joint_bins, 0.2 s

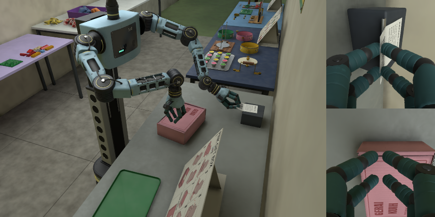R joints 65 31 -73 88 68 -92 -128, 510 -128 159, 1 0 -100, -100 -2 -1, 4, tips 19 -11 131, 19 10 131, -19 10 131, -19 -11 131. L joints 74 29 -121 67 1 -45 -59, 693 251 86, 86 17 -47, 46 9 88, 0, tips 19 7 130, 19 -5 130, -19 -5 130, -19 7 131. Torso joints 768. Base. Camera 1048 -997 919, -47 68 -57, 83 56 -3

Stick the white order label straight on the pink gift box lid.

128 126 128 125 129 128 126 11 128 128 128 128 128 128 128 128 128 128 128 128 137 140 128 156 131 114 122 0 128 128 128 128 129 127 128 129 127 128 127 127 128 128 128 128
